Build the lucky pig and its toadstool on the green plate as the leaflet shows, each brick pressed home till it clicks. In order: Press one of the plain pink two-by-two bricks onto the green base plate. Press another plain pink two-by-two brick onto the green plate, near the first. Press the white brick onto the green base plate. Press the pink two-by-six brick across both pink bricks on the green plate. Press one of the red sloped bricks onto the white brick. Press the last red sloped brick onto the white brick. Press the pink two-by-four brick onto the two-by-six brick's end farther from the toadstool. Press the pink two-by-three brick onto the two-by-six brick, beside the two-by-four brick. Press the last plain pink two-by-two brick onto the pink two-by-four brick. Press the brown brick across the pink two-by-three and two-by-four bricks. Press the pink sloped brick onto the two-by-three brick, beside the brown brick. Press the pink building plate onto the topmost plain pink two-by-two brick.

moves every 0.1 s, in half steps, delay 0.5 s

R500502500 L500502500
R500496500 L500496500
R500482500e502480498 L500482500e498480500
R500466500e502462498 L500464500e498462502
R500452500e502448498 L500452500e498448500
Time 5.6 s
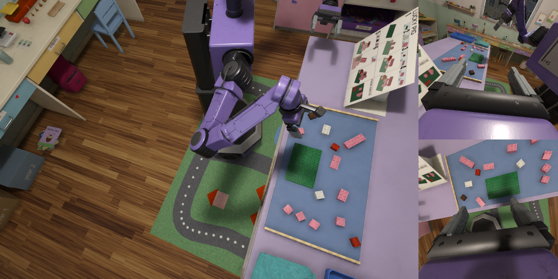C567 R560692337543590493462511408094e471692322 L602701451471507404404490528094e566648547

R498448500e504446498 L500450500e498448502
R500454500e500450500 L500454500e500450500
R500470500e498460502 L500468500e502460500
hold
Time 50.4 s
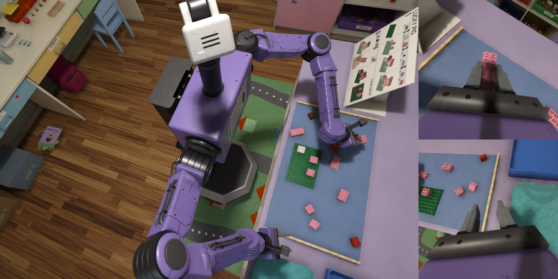C567 R543735237571571499499500400040e459626234 L631747340574567504506500400030e580684417

L464502479500544500500
L464502479500544500500
L466502479498544500500
L465502477498544500500
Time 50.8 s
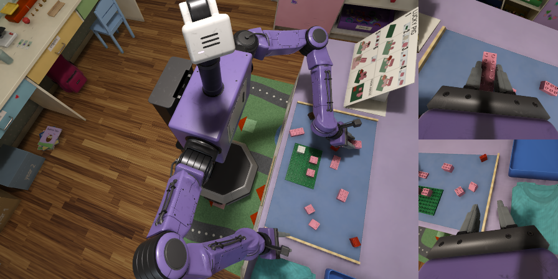C567 R543735238571571499499500400040e459626234 L624747336573567484478500402030e579684424

L464502479500544500500e489498528
L464502479500546500500
L464502479500546500500
L464502479500544500500
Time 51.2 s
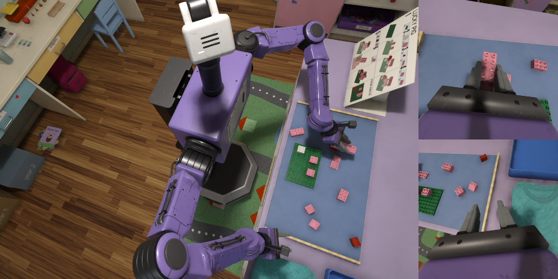C567 R543735237571571499499500400040e459626234 L618747332565567464452501412030e577683431

L462502479500544502500
L464502479500544502500
L464502481500544502500
L462502481500544500500
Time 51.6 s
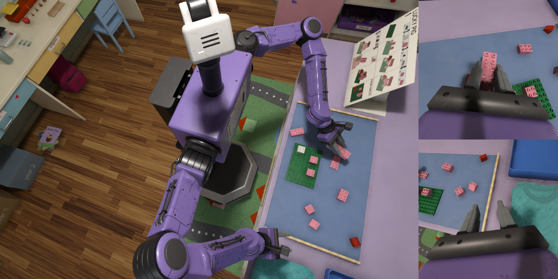C567 R543735238571571499499500400040e459625234 L611747328553567448429501429030e575683436

L460502479500544500500
L460502479500546500500
L457502475498546502500e524384423
L462502479498540502500e517340368
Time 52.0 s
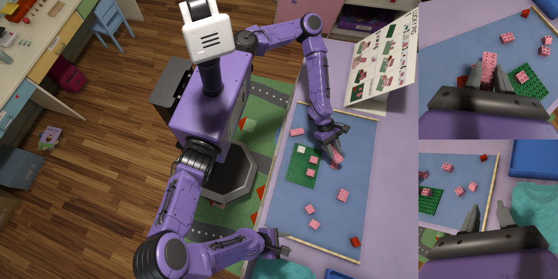C567 R543735238571571499499500400040e459626234 L605747324536567435412500452030e575679437

L476500485500534500500e500340346
L482500492502532498500e483376358
L472502489502538498500
L462506487502542500500
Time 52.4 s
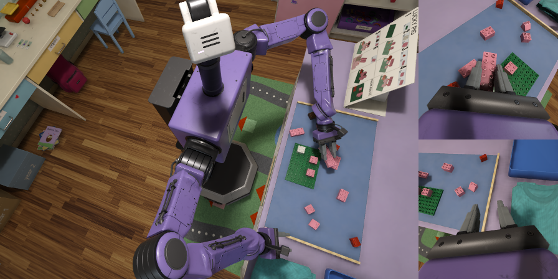C567 R543734238571571499499500400040e459625234 L597747320516567427402500479030e578671433

L460512487502546500500
L464520487502540502500
L474530487500530502500
L484534492500518500500
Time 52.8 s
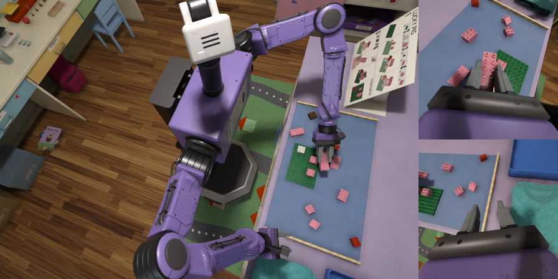C567 R543735237571571499499500400040e459625234 L592747317498566425400500503030e579646410

L494532498
L498524500
hold
hold
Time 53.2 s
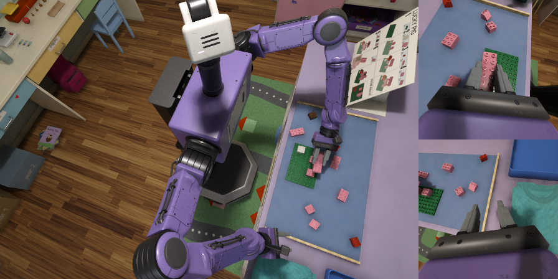C567 R543734238571571499499500400040e459625234 L586748315478567429404500529030e576642395

L500502500
hold
hold
hold
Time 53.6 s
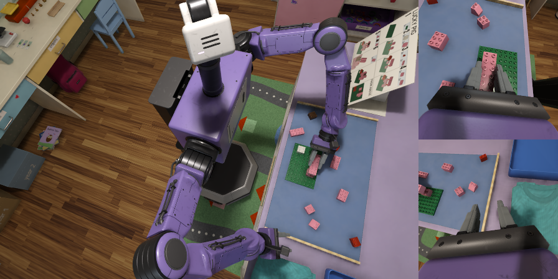C567 R543735238571571499499500400040e459626234 L584753314473567431407500537030e577647392

L500506500
L500510498
L500512498
L500514500
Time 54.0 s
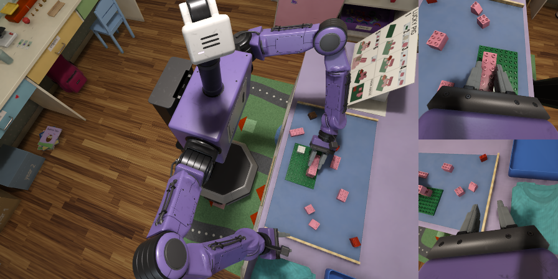C567 R543735237571571499499500400040e459626234 L584754313473567431407500537030e577647392

L500516500502500500500
L500518500
L500522500504500500500
L500528500
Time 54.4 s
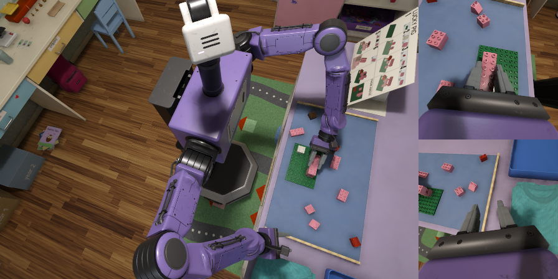C567 R543735238571571499499500400040e459626234 L584754313473567431407500537030e577648392

L500534500506500502500
L500538500508500502500
hold
hold
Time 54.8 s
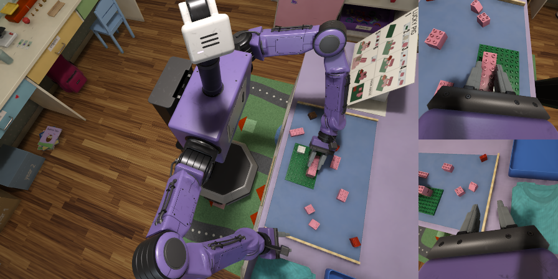C567 R543734238571571499499500400040e459626234 L584755313473567431407500537030e578649391

hold
R526490497500498500500 L500518500504500500500
R546476497500496500503 L500504500500500500518
R582472498500492498500 L500502500
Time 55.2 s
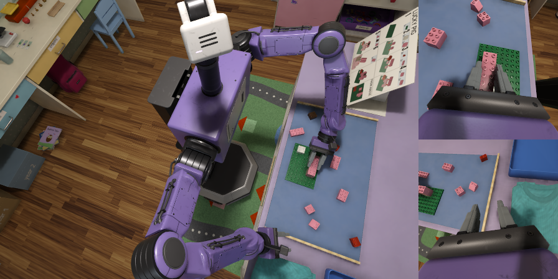C567 R542734238571571499499500400040e459626234 L584756313473567431407500537030e578650390

R606480500500490498504
R622490501500488498500
R620496501500488498500 Le496492492
R584500500 Le489484474
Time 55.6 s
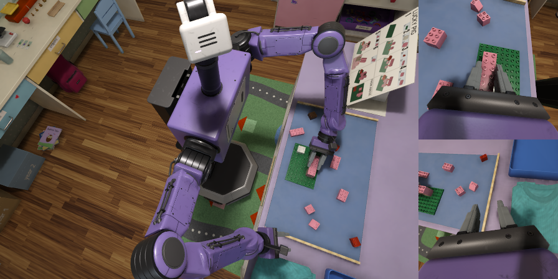C567 R543734238571571499499500400040e459626234 L584756313473567431407500537030e578650390

Le481480456
R508502500 Le473478441
Le469480435
R498502500500500498500 L498502500e464482431
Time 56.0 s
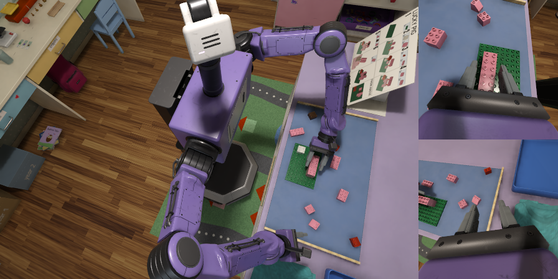C567 R560730237571570503505500400046e468627233 L584756313473567431407500537048e578649391

R508504500500498498503 L502500500e461484435
R546504499500494498500 L502480500e467472459
R588502498500490498500 L502452500500498500500e470452485
R618502499502488498500 L502420506e470428509
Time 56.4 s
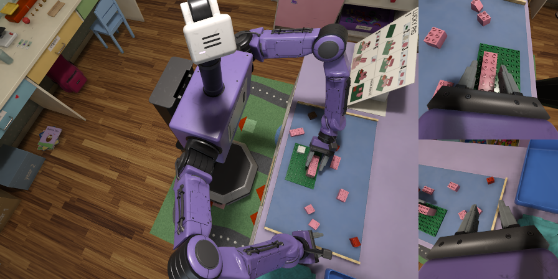C567 R571729237571570505508500400046e475629232 L584756313472567431407500537048e575647384

R628504501502488498500 L504402514500494500500e461412523
R628508499500488498500 L507396534500486500500e457404539
R622516499500488496500 L511406556500476500500e457408551
R608544500500490496500 L516434578502468500500e469424559
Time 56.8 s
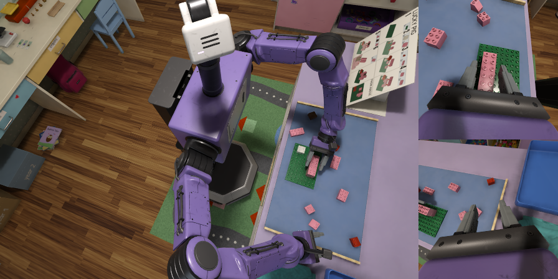C567 R573729237572569506509500400049e476631231 L584755313473567431407500537048e569644373

R590574500500492496500 L520464592502462502500e481444564
R564604499500494498500 L522488599502460502500e491460562
R542616499500496498500 L524500601502458502500e493472560
R520602498 L524504601502458500500e493476558
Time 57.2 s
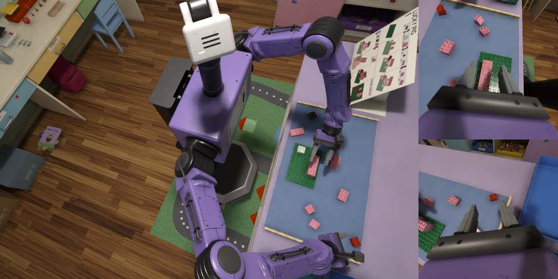C567 R596730237572569513517500401049e489642229 L585739316476567430405500533048e562629376

R506574500 L522504601502458500500e493480556
R500540500 L522502601502458500500e491480552
L522502603502458500500e491482548
L524504603502458500500e489484546
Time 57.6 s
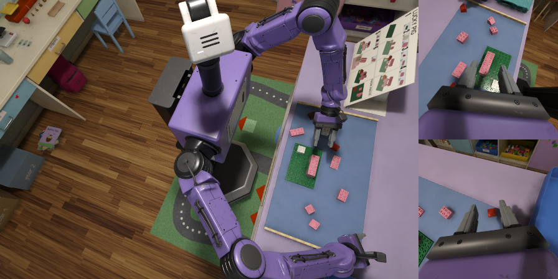C567 R613741237572568517523500403049e501661230 L588729331492568427401500511048e558618388

L524504603502458500500e489486544
R500504500 L524504601502458500500e487488540
L524502601502458500500e487490538
L526504603502458502500e489492536
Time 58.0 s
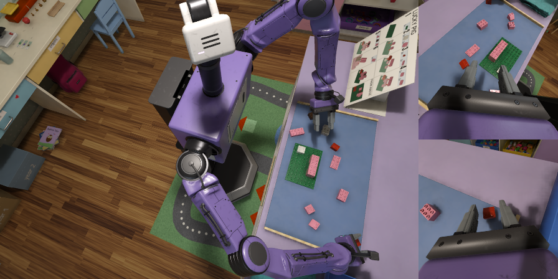C567 R615756237572567518524500403049e505675232 L592729350512569428401500484048e557614398

L528504603502458502500e491494534
L530510603502458502500e495500532
L526516599502460500500e501506530
L516526576502468500500e511514524
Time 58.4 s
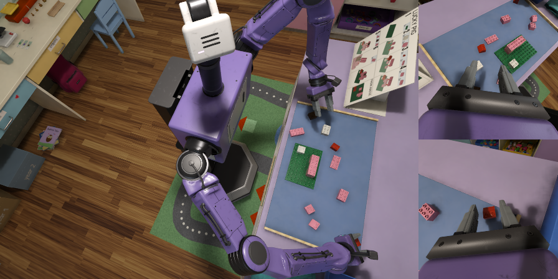C567 R616756237572567517524500403049e505675232 L597729368530569434409500458048e556612406

L507532550502478500500e518516516
L501526524e516514506
hold
hold
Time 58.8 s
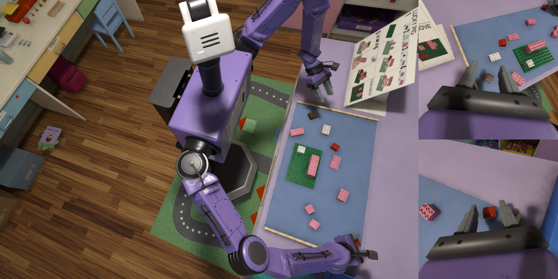C567 R615756237572567517524500403049e505675232 L602730387546570445423499436048e555611413

hold
R498520502
R500536504500498500500
R500542504
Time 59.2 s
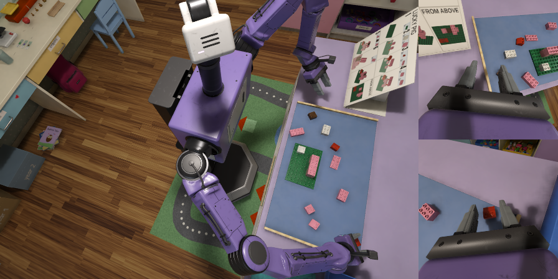C567 R616756237572567517524500403049e505675232 L604734398553571453434500425048e558614417

R500530500
R498518498
hold
hold
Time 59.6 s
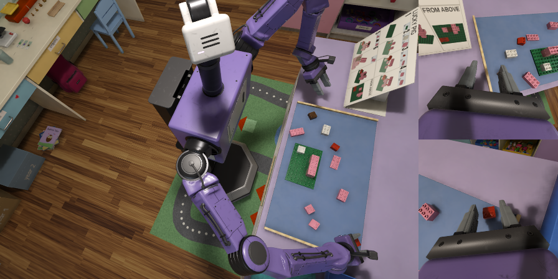C567 R615757237572567517524500403049e505676232 L604734398554571454435500424048e558614417

R502502500500500500460
R502502500500500500460
R500502500500500500469
hold
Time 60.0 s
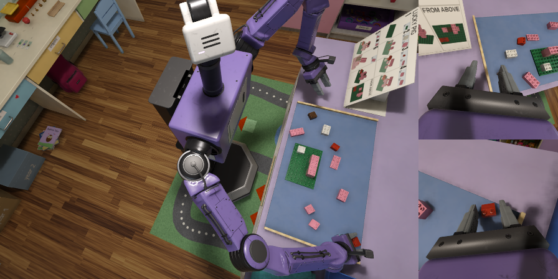C567 R615762237572567518525500403049e505681233 L604734398553571454435500424048e558614417

R500498500
R500478502
R498452508500498500500
R489428532500492500500
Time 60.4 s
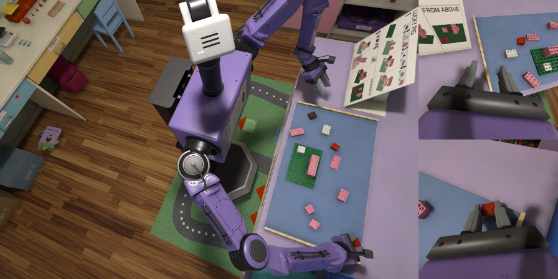C567 R615763237572567518524500403031e505681233 L604734398554571454435500424048e558614417

R477422561500484500500
R466440593500476500500
R457466613500470500500
R455488627502466502500
R453500629502464502500
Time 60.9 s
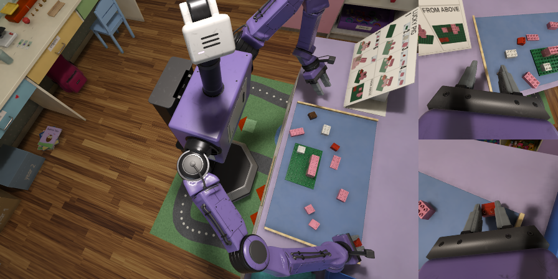C567 R615759237572567518525500403030e505678232 L604734398553571454435500424048e558614417

R453502629500464500500
R451502629500464500500
R451502629500466500500
R451504629500466500500e520496512
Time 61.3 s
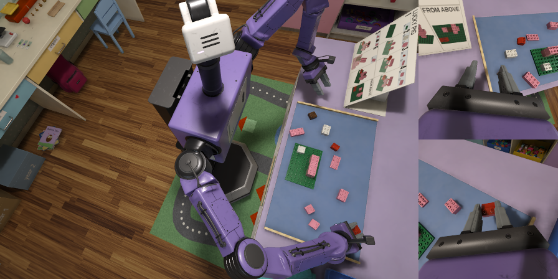C567 R611748249570567525534499406030e502665230 L604734398554571454435500424048e558614417

R453502627500466500500
R453502627502466500500
R451502627502466500500
R451502627500466500500
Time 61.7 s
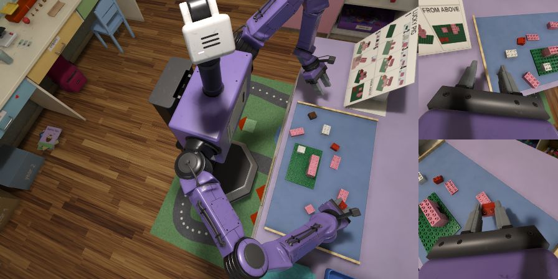C567 R602746275562567541556499417030e503662230 L604734398553571454435500424048e558614417

R451502627500466500500
R453502625500466500500
R453508625500466502500
R453516617500468502500
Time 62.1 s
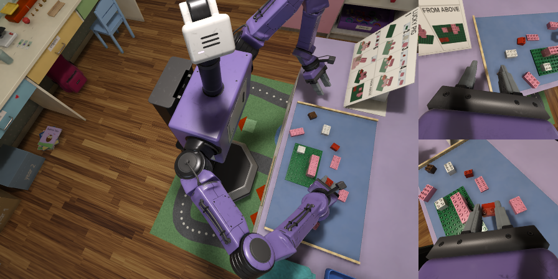C567 R593747298552567553572499431030e507661233 L604734398554571454435500424048e558614417

R464526589500476500500
R477532557502484500500
R489530526
R496526508
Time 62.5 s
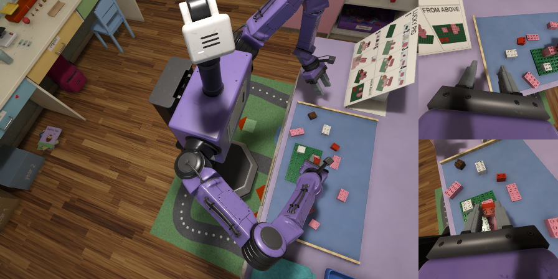C567 R584747322539567563585499448030e515660240 L604734398554571454435500424048e558614417

R498518500
hold
R500504500
hold
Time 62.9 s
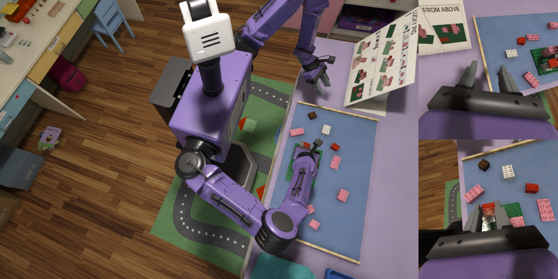C567 R578750338529567568592500461030e523663248 L604734399553571454435500424048e558614417

hold
R500506498
R500508498
R500512498
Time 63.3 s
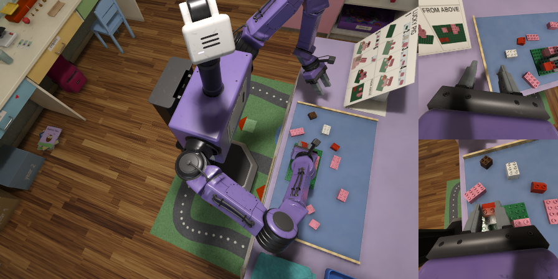C567 R577754340527567569593500463030e523666248 L604734398553571454435500424048e558614417

R500512500
R500514500e500510498
R500514500e500508500
R500516500498500502500e502508502 Le498498500
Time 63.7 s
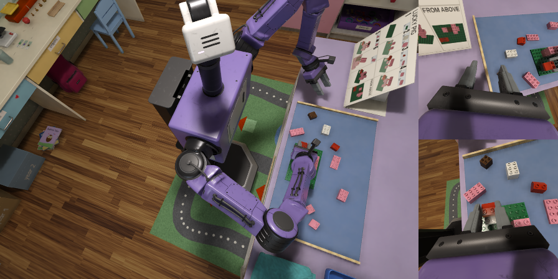C567 R577754340527567569593500463030e523666248 L604734398553571454435500424048e558614417

R500516500
hold
hold
hold
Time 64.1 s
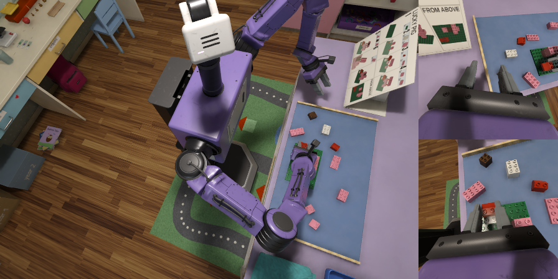C567 R577756340527567569593500463030e523668248 L604734398554571454435500424048e558614417

R500508500 L506488490502498508500
R500502500500500500500 L508476484504496512500
L508476484504496510500e462470497
Le473484527
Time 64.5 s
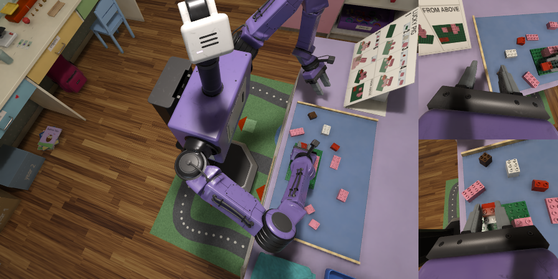C567 R577756340527567569593500463030e523669248 L603734398554571454435500424048e558614417

R500502500500500500518 L502498496500498504500e483494542
L504500482504492514500e482488514
L509498462509486526500
R500504498 L511500442515480532500
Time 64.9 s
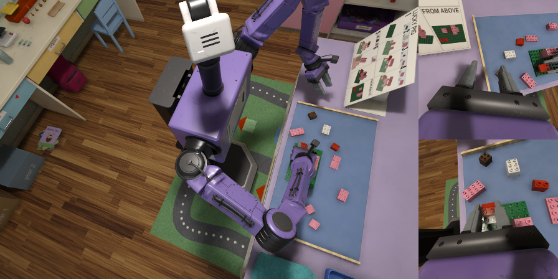C567 R577756340527567569593500463030e523669248 L604732397551573455435498424048e555612415

R500500496 L513502438517474532500
R500478498 L515504438519470528500
R500450500 L517504444519468524500
R498418496500502500500 L515506444520466518500
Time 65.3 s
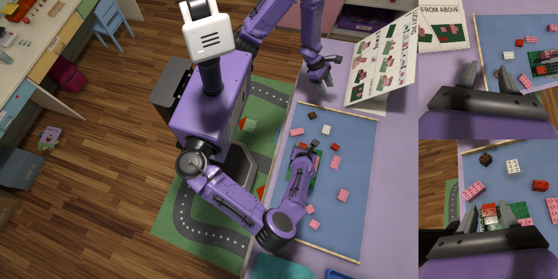C567 R577756340527567569593500463048e523669248 L605730395548577458438495421048e552610419

R494398484500506500500 L513504442520464514500
R485394458500514500500 L511504438520462510500
R476408431500522500500 L511502438520460506500
R468438407500532502500 L509502442516458500500
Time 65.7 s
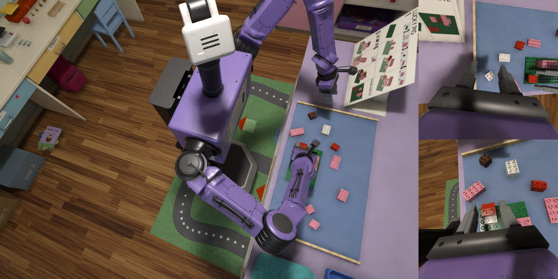C567 R577754340527567569593500463048e523668248 L608730383537589474453494412048e551608415

R464468391498538502500 L509502446514458496500
R461490381498540502500 L511502448512458492500
R461500377498542502500 L511502448510458490500
R461504375500542502500e413456476 L511500448506458488500
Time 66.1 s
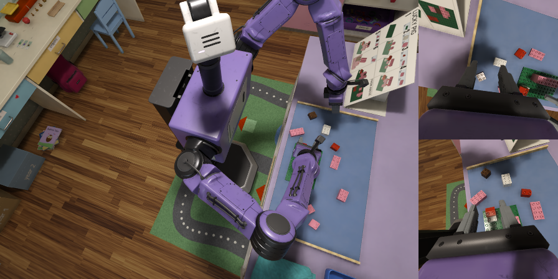C567 R575736335531567567591500458048e519652246 L611731373532594494475502403048e554610406

R461504373498544502500e412460482 L509500452504458488500
R467504371498542502500e412468482 L507500454502458486500e493524448
R473504371498542502500 L507502456502458484500e503526464
R479506369498540502500 L507500458500458484500e511526476
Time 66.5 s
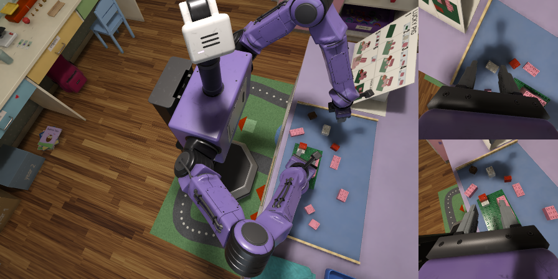C567 R569729316546568558579500438048e504636240 L613731363534593512502512401048e553613388

R481506368498542502500 L509502460500460484500e514528480
R475506367498542504500 L507506462498460484500e518530482
R467504367498542504500 L507516462496460484500e524538483
R459504369498542504500 L505542464496460484500e532556479
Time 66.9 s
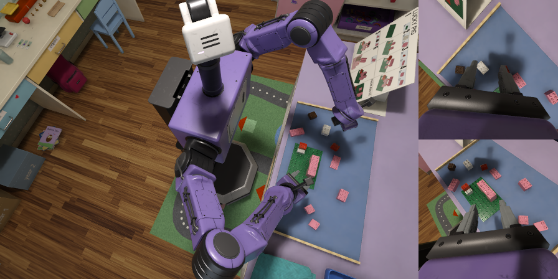C567 R562729293559568544560500420048e488630235 L614730354536590524530513405048e551618375

R453506373498542502500 L505572466496462484500e543576477
R445512377498544502500e456474521 L503604474496472488500e550594483
R443518387498542502500e487460530 L502618484496482492500e554600495
R450528417498534504500e513466524 L502604494498490496500e544586503
